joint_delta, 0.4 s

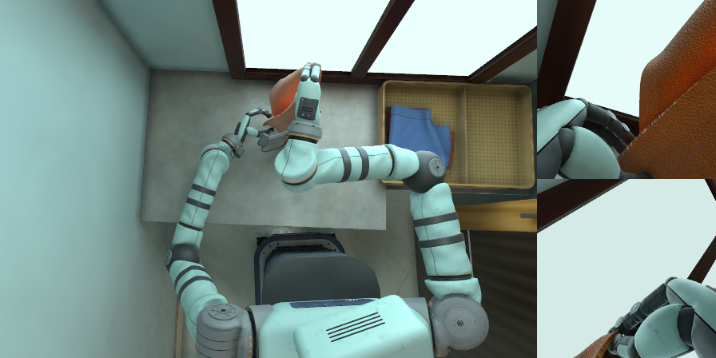R joints 94 17 -55 94 33 -133 118, 580 39 1245, 84 -21 -50, 48 -12 87, 0, tips 13 32 105, 18 41 105, 4 38 105. L joints 28 30 -21 83 96 -34 31, 577 118 853, 9 -94 -34, -100 -10 0, 30, tips 13 -19 104, 17 -61 105, 4 -61 105. Torso joints 242. Base. Camera 280 139 1989, 11 -1 -99, -5 -100 0

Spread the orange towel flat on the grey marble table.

Rt504535480i497477486m501489493 L500500500500500500499491t500496500i500506500m500506500 B500500500
